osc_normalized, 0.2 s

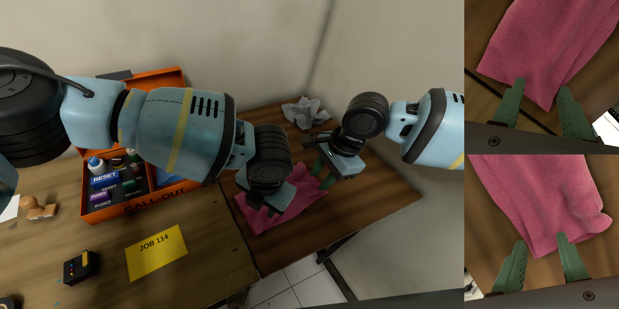R 480 -267 854, -1 11 -99, 99 16 1, 35. L 416 -103 858, 7 -9 -99, -70 -72 1, 38. Base. Head -6 49. Camera 192 -8 1307, 66 -7 -75, -10 -100 0

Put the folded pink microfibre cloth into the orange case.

[-0.044, 0.022, 0.010, 0.036, -0.007, -0.183, 0.36, 0.053, -0.013, 0.013, -0.025, -0.023, -0.205, 0.30, 0.000, 0.000, 0.000, 0.000, 0.000]
